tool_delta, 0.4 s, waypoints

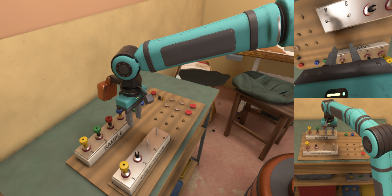R -65 443 477, 0 100 -1, -56 -1 -83, 38. Camera 1279, -3 59 81, 100 4 0

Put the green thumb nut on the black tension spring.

R392368555500500500500
